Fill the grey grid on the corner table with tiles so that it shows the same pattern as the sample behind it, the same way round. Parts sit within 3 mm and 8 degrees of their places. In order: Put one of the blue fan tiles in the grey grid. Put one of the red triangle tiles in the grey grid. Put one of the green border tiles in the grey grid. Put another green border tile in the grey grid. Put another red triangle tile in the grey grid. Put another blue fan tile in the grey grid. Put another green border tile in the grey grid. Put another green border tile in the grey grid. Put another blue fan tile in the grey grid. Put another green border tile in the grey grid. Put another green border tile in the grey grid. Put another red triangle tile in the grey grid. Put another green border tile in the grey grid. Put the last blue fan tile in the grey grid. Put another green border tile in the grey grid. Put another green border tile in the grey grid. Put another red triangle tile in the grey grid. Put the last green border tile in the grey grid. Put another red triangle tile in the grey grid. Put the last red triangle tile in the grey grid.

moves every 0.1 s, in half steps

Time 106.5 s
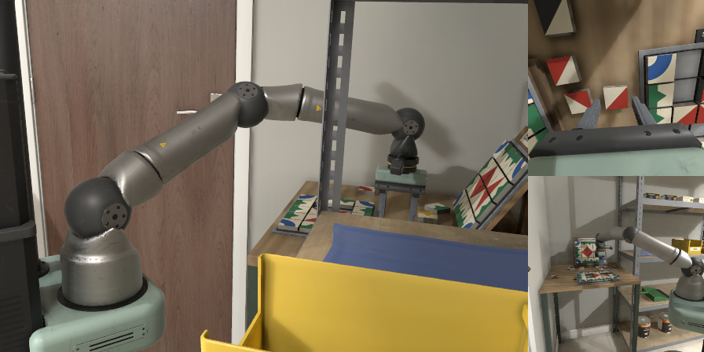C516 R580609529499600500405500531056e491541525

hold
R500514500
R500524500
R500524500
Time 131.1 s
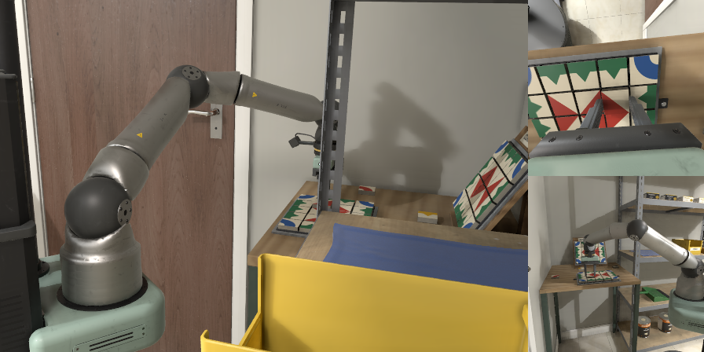C516 R542611568500600500528500596047e456535544

R500510500
R498504499500500500515
R500502500500500500509
R500500500
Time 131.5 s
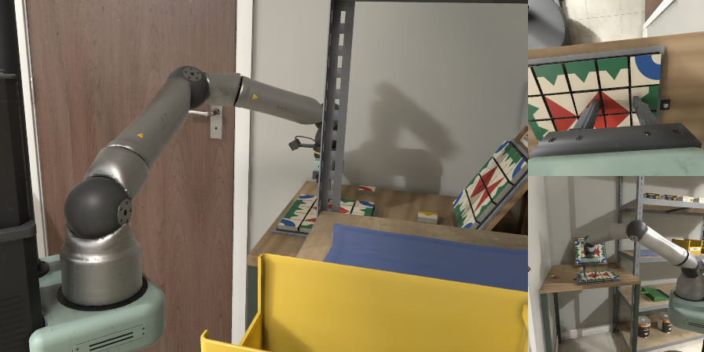C516 R542612568500600500528500596056e457535544

hold
R500496500
R500478500
R497458497500500500534
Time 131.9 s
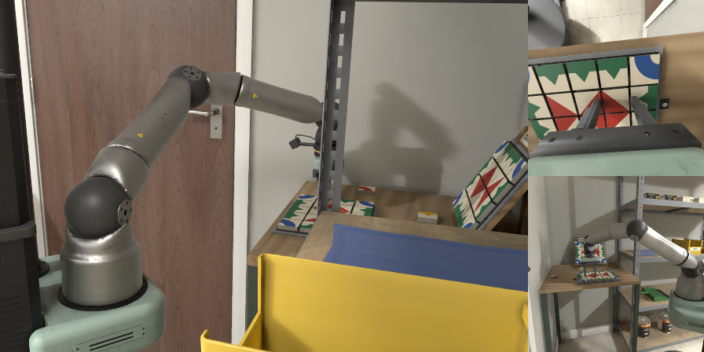C516 R542610568500600500528500596056e456534544

R486462485
R472474470e465470491
R452472448e444454484
R434462432e430436470
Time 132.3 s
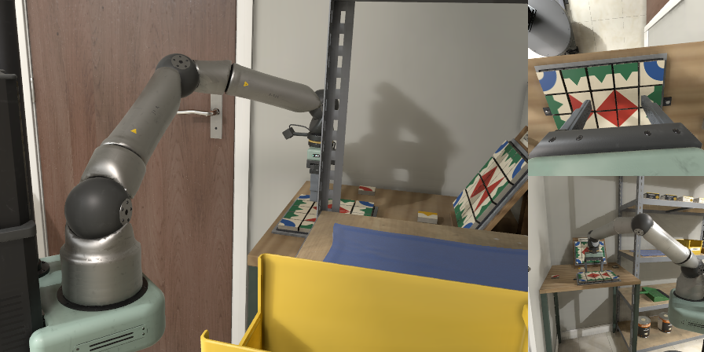C516 R536602562500600500528500596090e449526541

R423460420e423430460
R421462415e421432451
R419464412e423434441
R418468412e425438433
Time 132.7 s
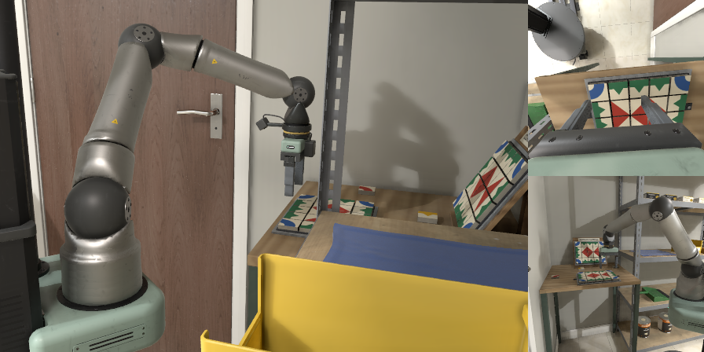C516 R518594543500600501528499596090e432511530

R419474414e426446429
R419476414e427454427
R422480417e428464432
R428484424e430478445
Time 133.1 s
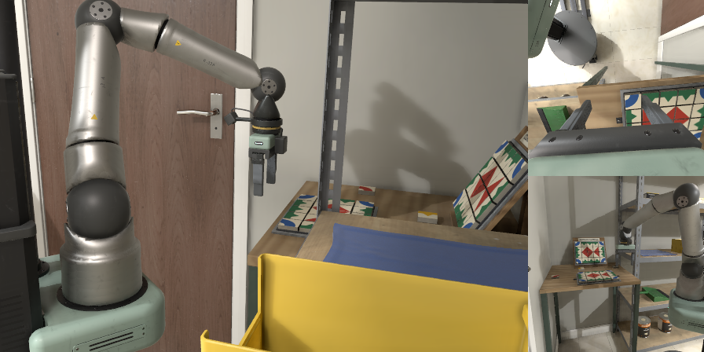C516 R501589524500600501528499596090e416500513

R447488443
R466492463
R483496482
hold
